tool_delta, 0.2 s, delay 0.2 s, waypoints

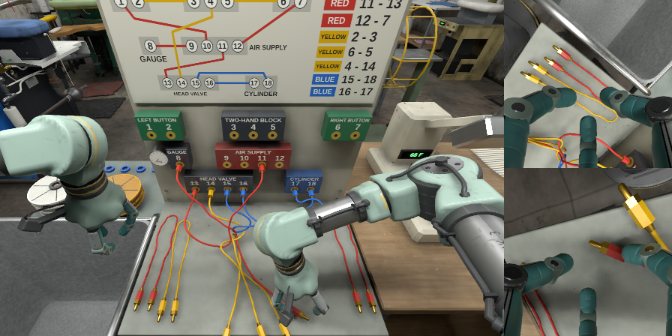R 127 603 231, 33 94 -13, -63 32 71, 49, tips 0 -25 147, 39 22 147, -24 14 147. L -287 433 293, -13 99 5, -93 -14 34, 27, tips 0 22 147, 18 -11 146, -18 -10 146. Base. Head 0 40. Camera 1532, 0 65 76, 100 0 0

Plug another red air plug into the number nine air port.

R515532482506515495472t500510496i488493498m511494496 L500501500500500501501t500501500i501500500m500500500 B500500500 E502500
